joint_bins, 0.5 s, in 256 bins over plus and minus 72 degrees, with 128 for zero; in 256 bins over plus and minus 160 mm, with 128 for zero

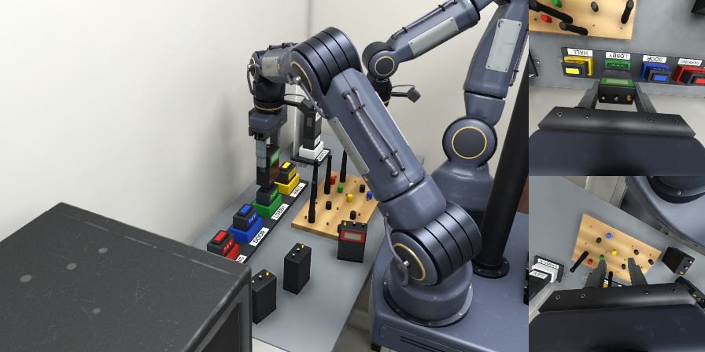R joints -2 -2 17 131 -22 58 1, 280 -181 172, 1 0 -100, -50 86 0, 40. L joints -30 50 8 73 -24 71 47, 489 -58 163, 0 1 -100, 0 100 1, 59. Torso joints 539. Base. Camera 17 915 763, 38 -77 -52, -89 -45 1

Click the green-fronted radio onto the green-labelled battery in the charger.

128 128 128 128 128 128 128 92 129 129 127 130 128 125 129 114 128 128 128 128
